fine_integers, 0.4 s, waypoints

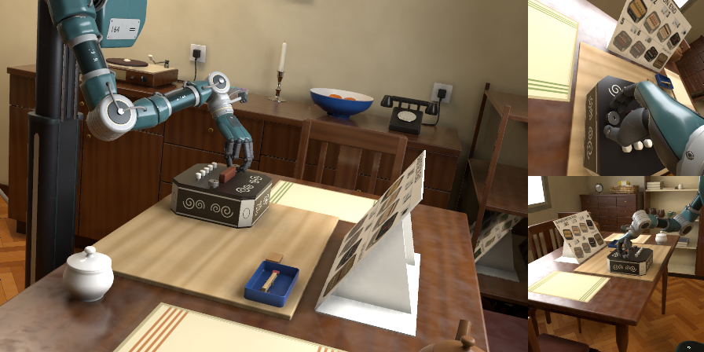R 460 80 874, 0 0 -100, 94 -34 0, 33, tips 16 23 124, 24 71 125, 6 71 125, -10 41 63, -21 40 56. Base. Camera 1113 -1376 1321, -35 89 -28, 91 39 13
45975,8012,87436,25644,18080,16,3283,1638,2303,12430,2413,7063,12527,611,7109,12487,-997,4083,6262,-2137,3980,5579,0,0,0

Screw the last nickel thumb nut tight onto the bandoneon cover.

45871,7749,87436,25657,18081,35,3207,1518,2326,12428,2414,7114,12526,613,7073,12481,-997,4078,6542,-2179,3994,5892,-4,-15,-1
